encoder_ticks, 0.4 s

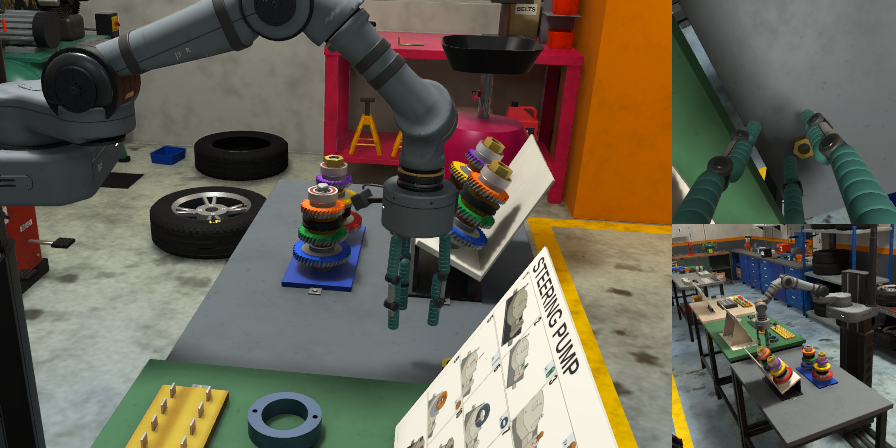R joints 40 -29 59 75 -14 54 -35, 625 -189 63, -1 0 -100, -15 99 1, 54. Torso joints 822. Base. Camera 438 -1122 583, 7 92 -38, 100 -7 2
2505,1719,2725,2897,1886,2665,1654,54,822,0,0,2048

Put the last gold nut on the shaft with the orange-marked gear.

2375,1875,2930,2548,1834,2827,1481,54,822,0,0,2048
